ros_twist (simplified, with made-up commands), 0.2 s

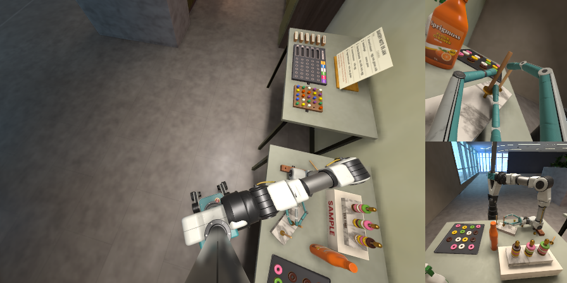R -150 -446 103, -87 50 5, 50 87 -1, 37, tips 0 -6 199, 29 17 200, -32 17 199. Base. Camera 126 -28 1039, 35 -10 -93, -29 -96 -1

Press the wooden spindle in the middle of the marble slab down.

twist: {linear: {x: -0.001, y: -0.002, z: 0.130}, angular: {x: 0.00, y: 0.00, z: 0.00}}
gripper: {position: 0.039}
thumb: {thumb_x: 0.000, thumb_y: 0.000, thumb_z: 0.000}
index: {index_x: 0.000, index_y: 0.000, index_z: 0.000}
middle: {middle_x: 0.008, middle_y: 0.001, middle_z: 0.001}
cmd_vel: {linear: {x: 0.000, y: 0.000}, angular: {z: 0.00}}
